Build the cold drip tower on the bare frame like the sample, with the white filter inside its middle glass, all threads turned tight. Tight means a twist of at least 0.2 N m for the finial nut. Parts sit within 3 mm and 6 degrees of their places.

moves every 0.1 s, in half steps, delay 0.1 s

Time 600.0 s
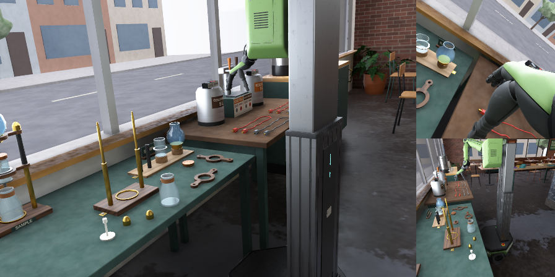C517 R530570695500600500421500561096t515488623i521606624m504606625r487607622e583461704

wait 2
Ri501500500r500489501
Ri502500500m501500500r500458494
Ri502500500m502500500r502437467
Rm502500500r503449447
Rr502478457
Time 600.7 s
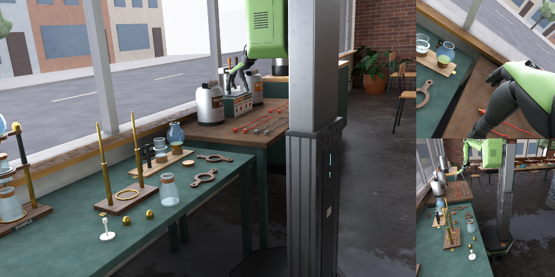C517 R530570695500600500421500561096t515488623i523605624m505606625r488550603e583461704

Rr501496479
Rr500499493
Rt500501500i501498501m500499500r500500495
R503500500t500509501i500488501m500491500
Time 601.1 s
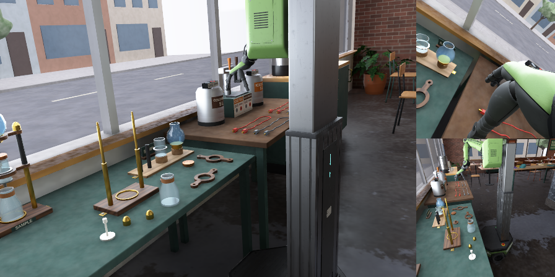C517 R530570695500600500421500561096t515488623i523606624m506606625r490539569e583461704

R508502497499500501500t500511501i500486501m500488500
R514504494496500504500t500514501i500488500m500488500
R518506492495500506500i500500499
R522510490495502506500t500512501i500496500m500494500r500500499
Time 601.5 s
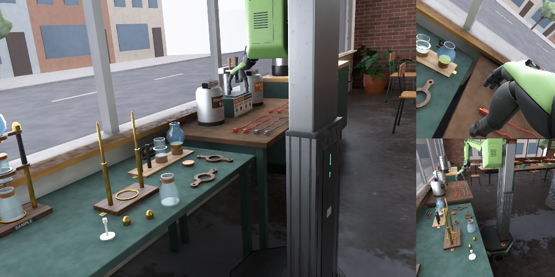C517 R532571694498600498421500561076t515501624i523591626m506594625r490540566e593465704

R525514487493502507500t500504500r500501500
R525516485493502510500t500508500m500496500
R526520480493502510500t501519498i500490500m500491499r500500498
R526524480495502512500t500503500i500497500m500497500r500499500
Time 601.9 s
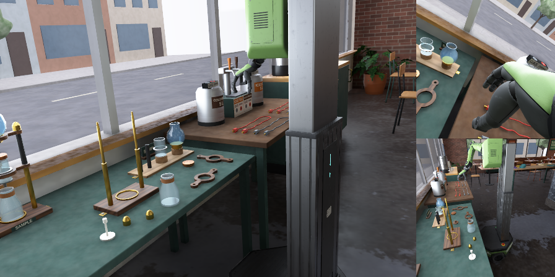C517 R536573691492600494422498562065t515509625i523588626m506589625r490541566e608475702

R522526479495502512500t500492500i500502500m500501500
R519528476495502512500r500500501
R517532475498504511500
R517534475498504511500
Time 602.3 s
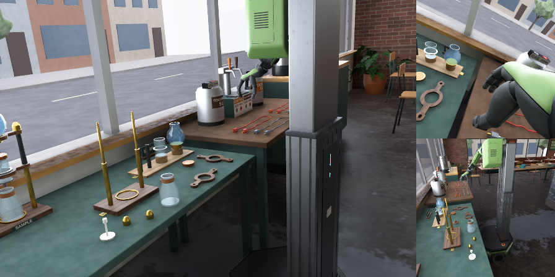C517 R541579686484598490423493564063t515509625i523587626m506587625r490540566e628493691

R516536474498504511500
R513538471498506511500
R511540470498506511500
R510544468498506511500
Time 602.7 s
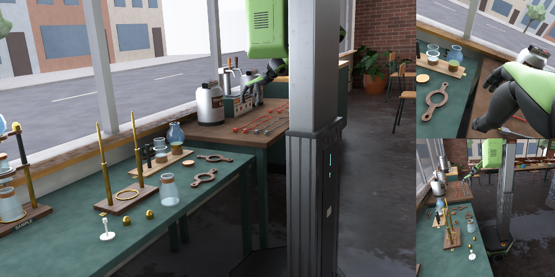C517 R544587681475596490426488567066t515506625i523587626m506587625r490540566e642514672

R508546464501506511500
R507546463501506511500
R505544464501506511500
R504540469500506508500
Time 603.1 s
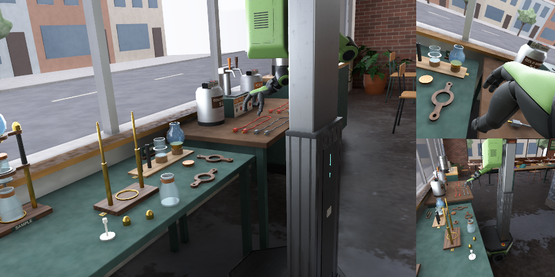C517 R545597673466594491431481570066t515506625i523587626m506587625r490540566e647531648

R504534474500506506500
R502526480500504506500
R502520486
R502510491500502503500
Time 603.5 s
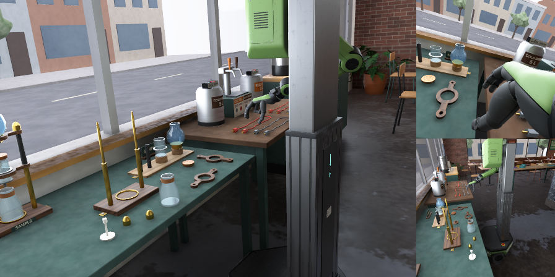C517 R545605667460591494435476572066t515506625i523587626m506587625r490540566e645539629

R501504496
hold
hold
hold
B500500495
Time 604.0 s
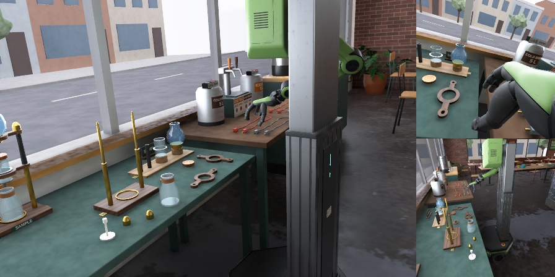C517 R546606666459591494436476573066t515506625i523587626m506587625r490540566e645540628

B500500486
B500500476
B500500467
B500500459
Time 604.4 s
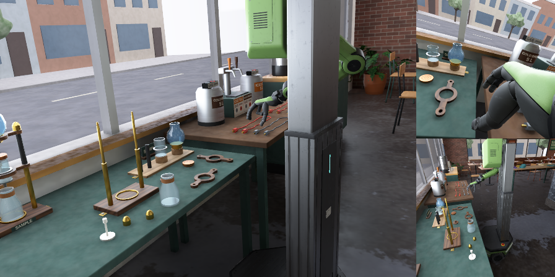C517 R549606667459591495439476575066t515506625i523587626m506587625r490540566e647540625

B500500451
B500500445
B500500439
B500500433
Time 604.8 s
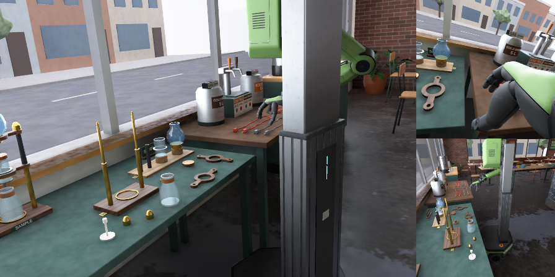C517 R562606669459591501450476583066t515506625i523587626m506587625r490540566e653540613

B500500428
R501500499 B500500424
B500500422
R500500500 B500500420
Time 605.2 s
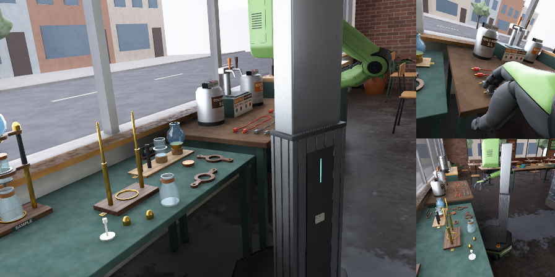C517 R582606667460591510469476592066t515506625i523587626m506587625r490540566e658540594

B500500419
R500500500 B500500420
B500500421
B500500424
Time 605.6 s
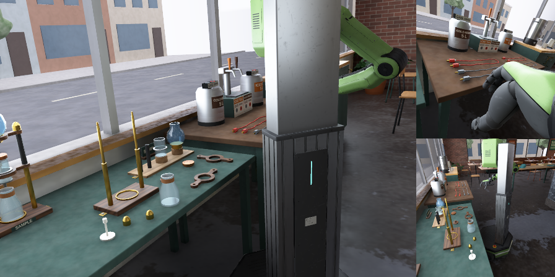C517 R603606661463591519492476597066t515506625i523587626m506587625r490540566e659540571

B500500427
B500500431
B500500437
B500500444
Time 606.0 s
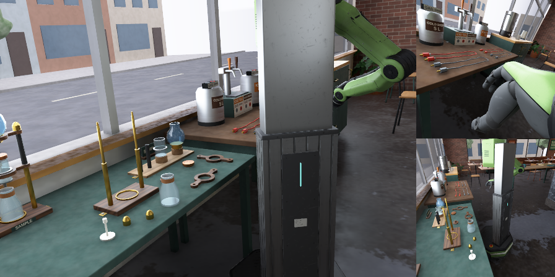C517 R621606651469591527514476596066t515506625i523587626m506587625r490540566e655540551

B500500451
B500500458
B500500467
B500500476
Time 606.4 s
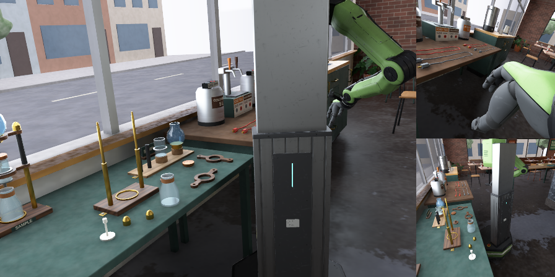C517 R631606642473591532529476593066t515506625i523587626m506587625r490540566e650540537

B500500485
R499498501 B500500493
B497500499
B490500501
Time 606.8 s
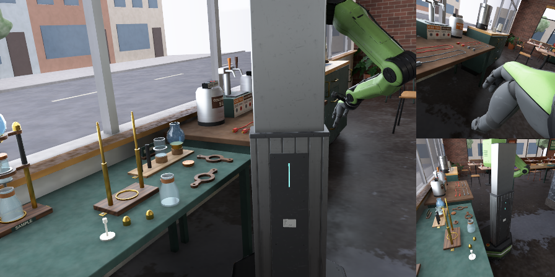C517 R634606638475591533534476591066t515506625i523587626m506587625r490540566e647540533

B482500501
B474500500
B467500500
B461500500
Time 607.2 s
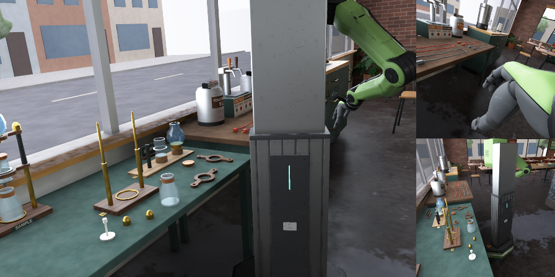C517 R633606630475591533534476591066t515506625i523587626m506587625r490540566e646540522

B455500501
B449500501
B444500501
B439500500
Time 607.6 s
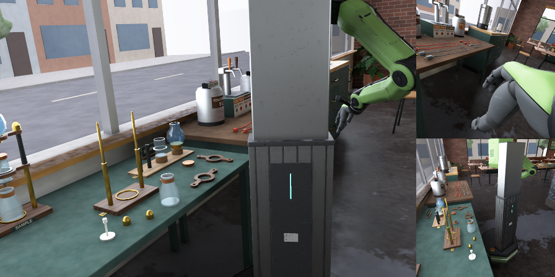C517 R630606613475591533533476591066t515506625i523587626m506587625r490540566e643540507

B436500500
B433500500
B431500501
B430500501
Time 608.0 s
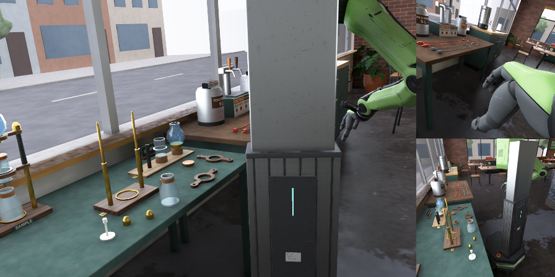C517 R625606581475591533533476591066t515506625i523587626m506587625r490540566e638540472

B430500501
B430500500
B430500500
B432500501
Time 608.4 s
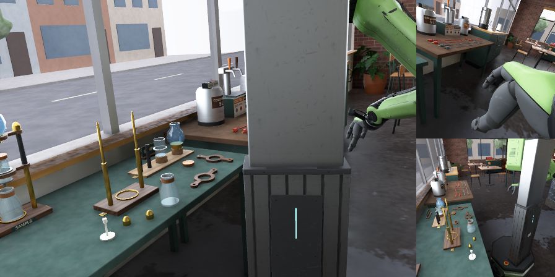C517 R620606554475591533533476591066t515506625i523587626m506587625r490540566e634540449

B436500501
B440500501
B444500500
B450500500
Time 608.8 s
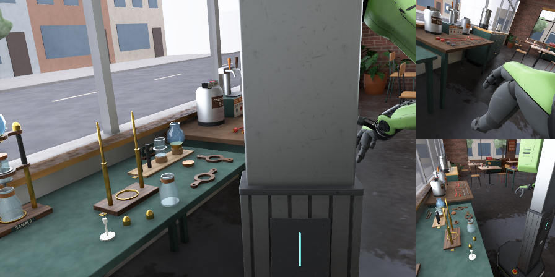C517 R615605523475591533533476591066t515506625i523587626m506587625r490540566e628540415

B455500500
B461500500
B468500500
B475500500
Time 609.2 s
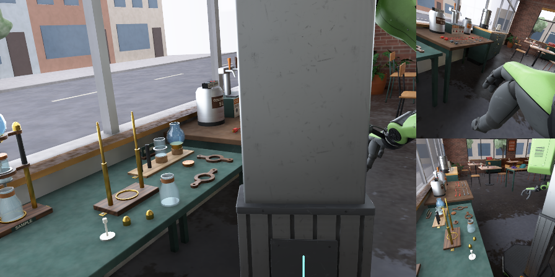C517 R612605504475591533533476591066t515506625i523587626m506587625r490540566e626540398

B482500501
B490500501
B497500501
B500500506
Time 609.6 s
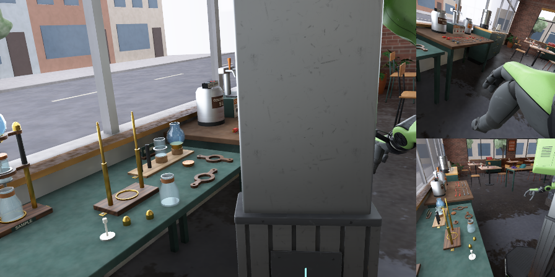C517 R611605498475591533533476591066t515506625i523587626m506587625r490540566e625540393

B501500515
B500500525
B500500533
B500500541
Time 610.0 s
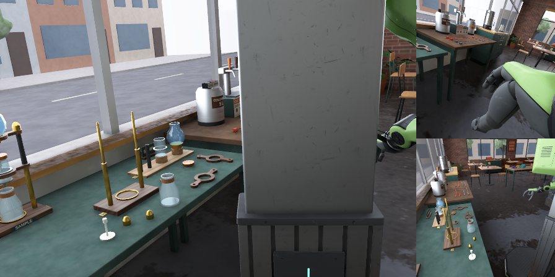C517 R608606501473591532529476593066t515506625i523587626m506587625r490540566e627540396

B500500548
B500500555
B500500561
B500500567
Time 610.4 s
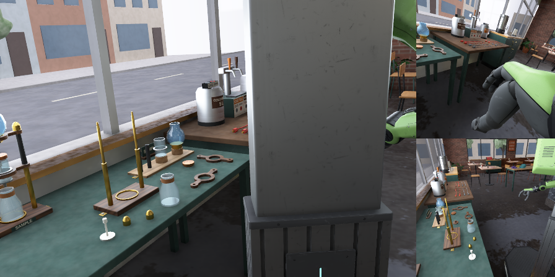C517 R599606510469591528516476596066t515506625i523587626m506587625r490540566e632540408

B500500572
B500500576
B500500579
B500500580
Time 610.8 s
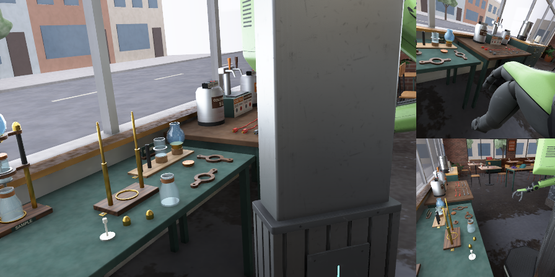C517 R582606520464591520495476597066t515506625i523587626m506587625r490540566e636540428

B500500581
B500500581
B500500580
B500500578
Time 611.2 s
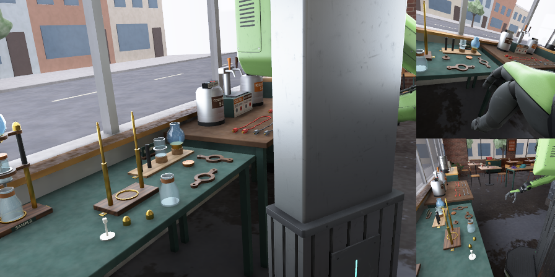C517 R558606527460591510468476592066t515506625i523587626m506587625r490540566e635540457

B500500575
B500500571
B500500566
B500500561
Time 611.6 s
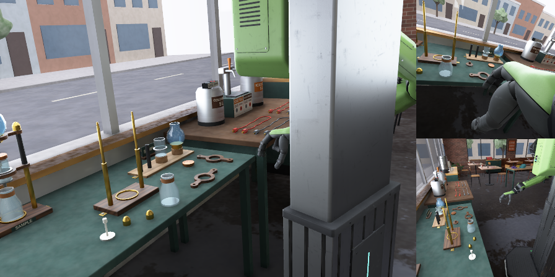C517 R537606528459591500448476582066t515506625i523587626m506587625r490540566e628540476

B500500555
B500500547
B500500539
B500500531
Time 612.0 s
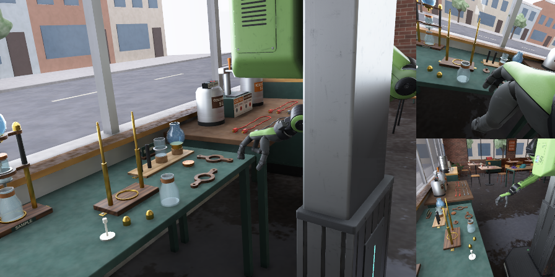C517 R524606526459591494437476574066t515506625i523587626m506587625r490540566e623540486

B500500523
B500500514
hold
hold
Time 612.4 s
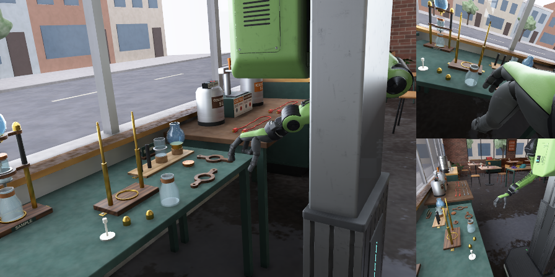C517 R518606524460591491432476569066t515506625i523587626m506587625r490540566e619540492

hold
R500504500 B500500500
R500514500e500514500
R500528500e500528503
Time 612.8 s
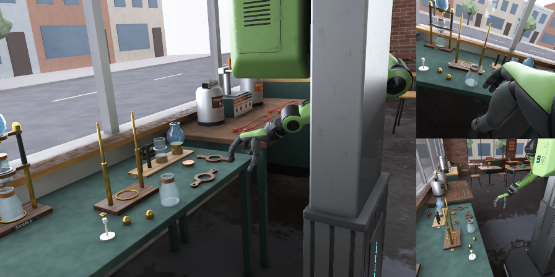C517 R518606524459591491432476569066t515506625i523587626m506587625r490540566e619541491

R499540499e500540497
R499550499e495550490
R497552500e495550490
R499550501e498548496
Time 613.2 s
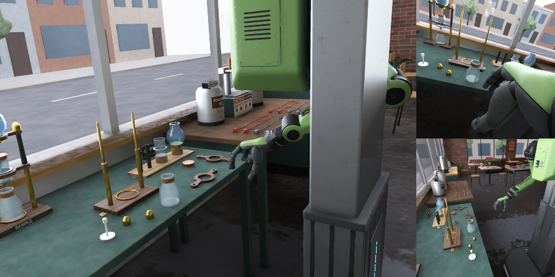C517 R518614524459591492432476569066t515506625i523587626m506587625r490540566e619548491

R500546500e499544499
R500544500e500544500
R499542499e500542500
R499544499e500544500
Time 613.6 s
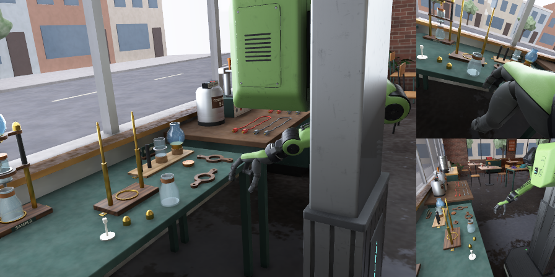C517 R518626524459591492432476569066t515506625i523587626m506587625r490540566e618561490

R500544500e500544500
R500538500e502540507
R499524501e503528511
Re502512507
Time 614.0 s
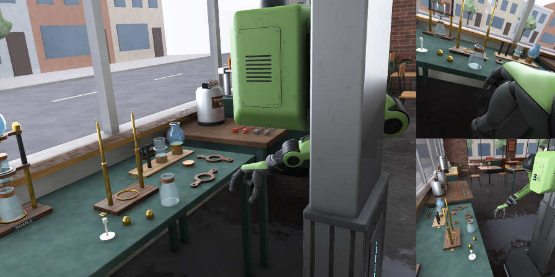C517 R518634524459591492432476569066t515506625i523587626m506587625r490540566e619568491

hold
R501500499
hold
hold
